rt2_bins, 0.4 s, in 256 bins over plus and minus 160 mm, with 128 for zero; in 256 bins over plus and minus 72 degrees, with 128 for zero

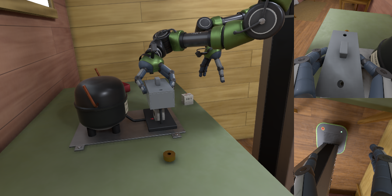R 160 -157 911, 0 0 -100, 26 -97 0, 126, tips 0 -75 146, 12 74 147, -12 74 147. L 470 130 966, -3 81 -58, 100 2 -1, 68, tips 0 43 145, 12 -43 146, -12 -43 146. Base. Camera 564 766 1154, -8 -94 -32, -99 11 -8

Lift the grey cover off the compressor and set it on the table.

0 128 128 128 128 128 128 0 128 128 128 128 128 128 128 128 128 76 167 113 126 126 129 146 128 128 128 128 128 128 128 128 128 128 128 128
